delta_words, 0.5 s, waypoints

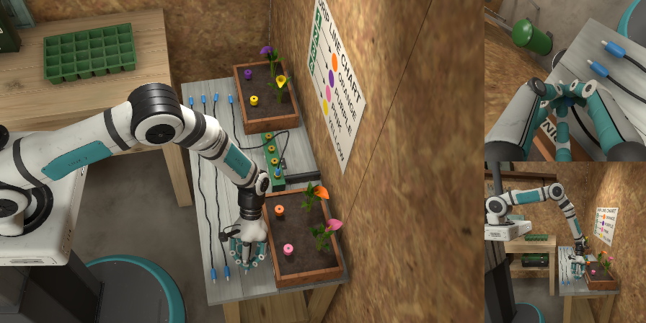R -10 1280 481, -7 79 -60, 17 61 78, 14, tips 0 -11 144, 9 -3 144, 13 10 145, -14 10 145, -9 -3 144. Base. Camera 1342, -2 84 54, 100 2 0

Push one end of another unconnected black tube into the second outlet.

R right 4 up 53 away 106 tipaway 25 cw 11 tipright 15 close 14t500503499i493502497m491496496r509496496l506501497 B500500500
